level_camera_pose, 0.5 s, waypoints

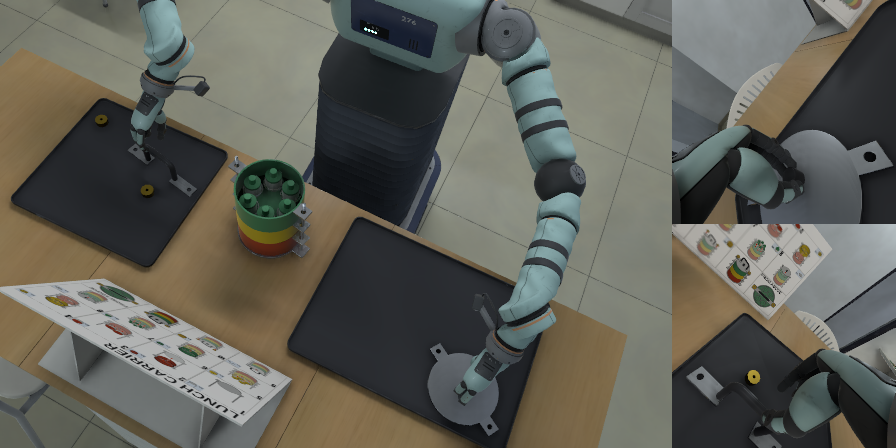R -292 1021 757, 0 100 0, -61 0 -79, 15, tips 13 20 104, 13 59 106, 6 36 62. L 329 1097 292, 0 100 1, 55 -1 83, 13, tips 13 -26 104, 20 -51 105, 5 -52 105. Base. Camera 1125, 7 87 49, 100 -8 0
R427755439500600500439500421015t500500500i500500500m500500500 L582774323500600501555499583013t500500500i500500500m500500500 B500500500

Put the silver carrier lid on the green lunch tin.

L582768323500600501555499583000t500492498i500503499m500504498
